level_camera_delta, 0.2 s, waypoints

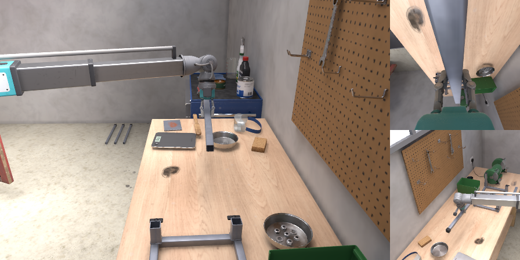R 51 450 1108, 2 95 -32, 100 -3 -1, 25. Camera 728, 0 42 91, 100 0 0

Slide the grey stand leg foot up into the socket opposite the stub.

R488502473509509492476
